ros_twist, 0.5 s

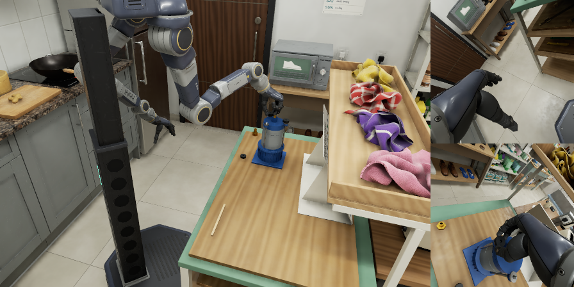R 573 -81 1029, 0 0 -100, 99 -15 0, 19, tips 15 30 124, 24 64 126, 6 64 125, -10 40 63, -21 39 56. L 191 289 797, 0 0 -100, -96 -29 0, 96, tips 15 12 123, 21 -106 124, 4 -106 125, -13 -107 122, -28 -104 102. Base. Camera -230 -1092 1655, 39 75 -53, 89 -45 2

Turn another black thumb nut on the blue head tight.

right_twist: {linear: {x: 0.001, y: 0.001, z: 0.000}, angular: {x: 0.00, y: 0.00, z: -1.15}}
right_gripper: {position: 0.002}
right_thumb: {thumb_x: 0.006, thumb_y: 0.015, thumb_z: -0.008}
right_index: {index_x: -0.001, index_y: -0.008, index_z: -0.004}
right_middle: {middle_x: -0.001, middle_y: -0.009, middle_z: -0.005}
right_ring: {ring_x: 0.000, ring_y: 0.001, ring_z: -0.008}
right_little: {little_x: -0.001, little_y: 0.000, little_z: -0.005}
left_twist: {linear: {x: 0.000, y: 0.001, z: 0.000}, angular: {x: 0.00, y: 0.00, z: 0.00}}
left_gripper: {position: 0.096}
left_thumb: {thumb_x: 0.000, thumb_y: 0.000, thumb_z: 0.000}
left_index: {index_x: 0.000, index_y: 0.000, index_z: 0.000}
left_middle: {middle_x: 0.000, middle_y: 0.000, middle_z: 0.000}
left_ring: {ring_x: 0.000, ring_y: 0.000, ring_z: 0.000}
left_little: {little_x: 0.000, little_y: 0.000, little_z: 0.000}
cmd_vel: {linear: {x: 0.000, y: 0.000}, angular: {z: 0.000}}
